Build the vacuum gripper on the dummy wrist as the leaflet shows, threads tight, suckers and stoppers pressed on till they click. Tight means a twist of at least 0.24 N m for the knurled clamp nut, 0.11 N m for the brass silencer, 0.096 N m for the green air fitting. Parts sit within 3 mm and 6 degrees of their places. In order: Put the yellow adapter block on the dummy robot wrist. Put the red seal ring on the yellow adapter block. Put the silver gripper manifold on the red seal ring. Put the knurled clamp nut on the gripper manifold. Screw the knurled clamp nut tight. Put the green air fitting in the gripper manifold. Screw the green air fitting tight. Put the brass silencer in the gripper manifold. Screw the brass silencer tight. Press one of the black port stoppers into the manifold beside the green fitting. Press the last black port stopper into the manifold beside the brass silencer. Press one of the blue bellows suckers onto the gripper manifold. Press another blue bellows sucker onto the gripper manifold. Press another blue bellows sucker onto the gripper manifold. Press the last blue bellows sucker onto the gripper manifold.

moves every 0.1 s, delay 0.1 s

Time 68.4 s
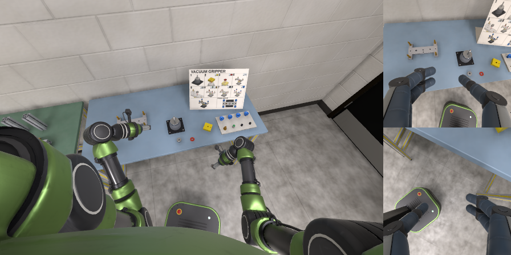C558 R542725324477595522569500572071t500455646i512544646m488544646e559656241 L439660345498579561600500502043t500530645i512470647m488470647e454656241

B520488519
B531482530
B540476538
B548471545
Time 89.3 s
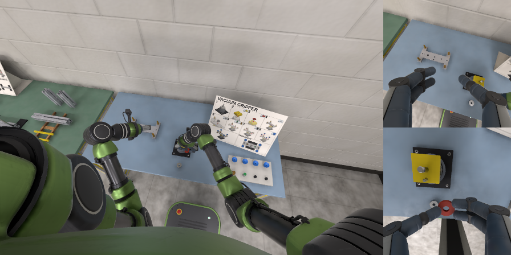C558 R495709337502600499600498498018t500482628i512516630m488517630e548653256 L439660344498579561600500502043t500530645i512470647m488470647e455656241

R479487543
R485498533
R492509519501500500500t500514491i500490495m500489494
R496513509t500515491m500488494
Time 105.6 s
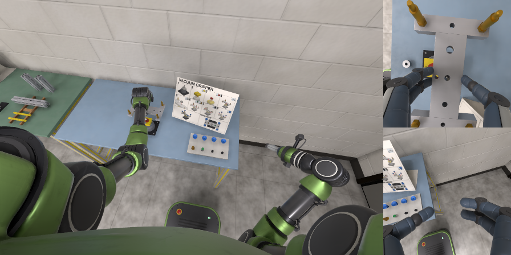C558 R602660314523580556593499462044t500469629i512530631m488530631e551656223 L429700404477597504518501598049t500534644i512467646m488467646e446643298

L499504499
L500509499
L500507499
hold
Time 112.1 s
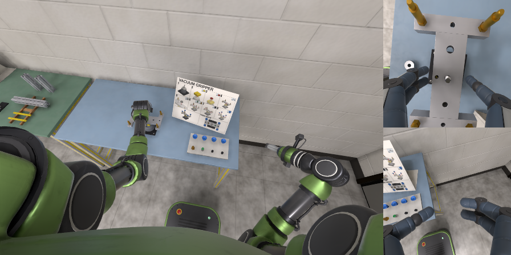C558 R602660315523580556593499462044t500469629i512530631m488530631e551656223 L426714394477597502512501599069t500544645i512458646m488457646e446648290

L494465490495524499500t500491500i500508500m500508500
L490470484493534498500t500492500i500506500m500506500
L486476479492541498500t500498500i500502500
L483483475491544498500t500494499i500505499m500505499
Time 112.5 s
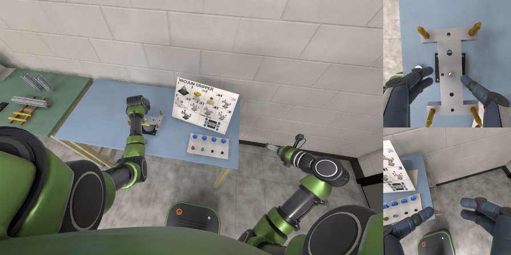C558 R602660315523580556593499462044t500469629i512530631m488530631e551656223 L424704391478597502532505595051t500534645i512466647m488466646e444649288

L481490471491546498500t500483495i500515497m500514497
L479495469491547497500t500497500i500502500m500502500
L478500467491547497500t500489498i500509499m500509499
L478504467492547497500t500509503i500495502m500495502
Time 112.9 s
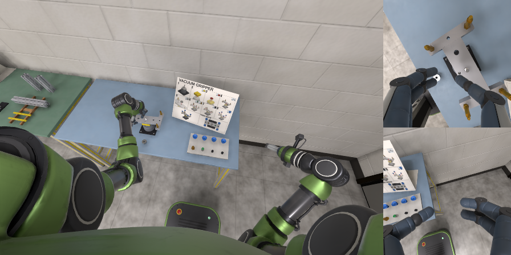C558 R602660315523580556593499462044t500469629i512530631m488530631e551656223 L419700383480598503573512568030t500523642i512475645m488475645e440649286

L477510467492547498500t500507502i500496501
L478518468492546498500
L478526470493546499500
L480536473493546499500
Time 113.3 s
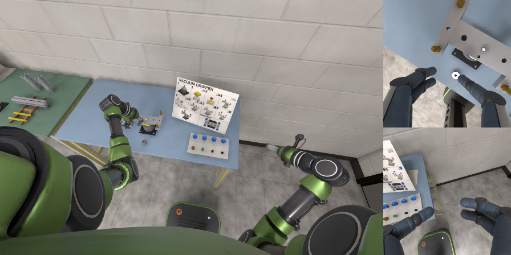C558 R602660315523580556593499462044t500469629i512530631m488530631e551656223 L412703373484599504596515522042t500530645i512471647m488471647e436648287

L481543475494547499500
L483547477495547499500
L486547479495547498500
L489542482496547498500
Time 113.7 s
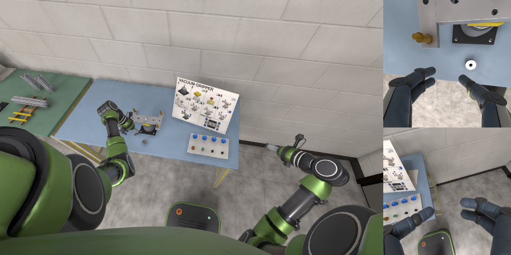C558 R602660315523580556593499462044t500469629i512530631m488530631e551656223 L405716365487599505595514471043t500531645i512470647m488470647e432646290

L491534484496547499500
L494525486496547499500
L497517488496547499500
L501510490497547499500
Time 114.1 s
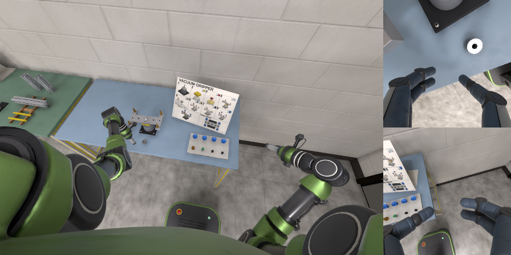C558 R602660315523580556593499462044t500469629i512530631m488530631e552656223 L402728360491599506568510427043t500531645i512470647m488470647e429643295

L505505493497547499500
L509501494497547499500
L513498494497547499500
L517494495498547499500
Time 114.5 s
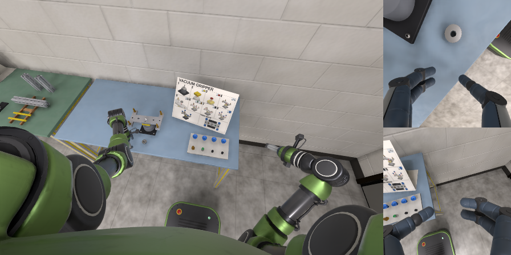C558 R602660315523580556593499462044t500469629i512530631m488530631e551656223 L403731358496600506523507403043t500531645i512470647m488470647e431642297

L520491495499547499500
L522489496499547499500
L524488497499547500500
L525488501500547500500
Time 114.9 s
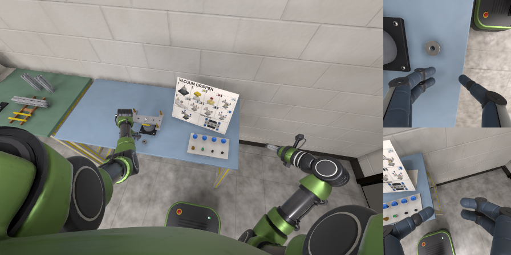C558 R602660315523580556593499462044t500469629i512530631m488530631e551656223 L408729357501600506472505404043t500531645i512470647m488470647e437646291

L525488505500546500500
L524489513501546499500
L522490518500543499500
L517498517500533499500
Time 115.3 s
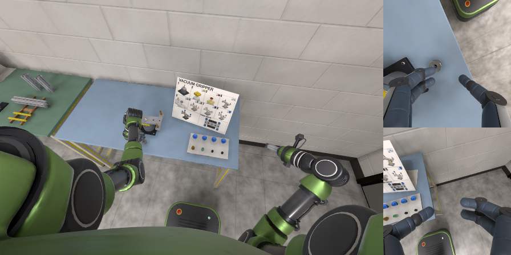C558 R602660315523580556593499462044t500469629i512530631m488530631e551656223 L416725358504600504428506430043t500531645i512470647m488470647e443650285

L511506512500521500500
L506508506500511500500
hold
hold
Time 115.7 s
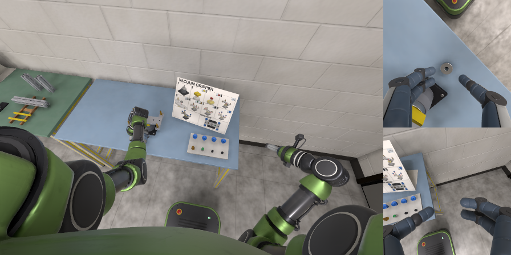C558 R602660315523580556593499462044t500469629i512530631m488530631e551656223 L420726363505600502411506455043t500531645i512470647m488470647e445650286

L500500499
hold
hold
L500508499
L500517500
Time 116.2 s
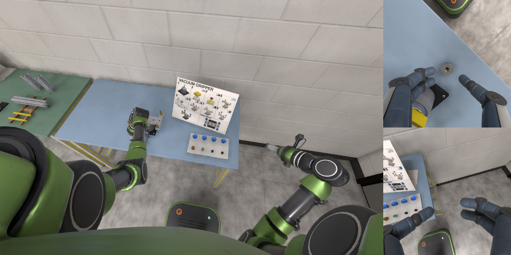C558 R602660315523580556593499462044t500469629i512530631m488530631e551656223 L421727363505600503410506456043t500531645i512470647m488470647e445650286

L500523500
L500523500
L500522499
L500520498
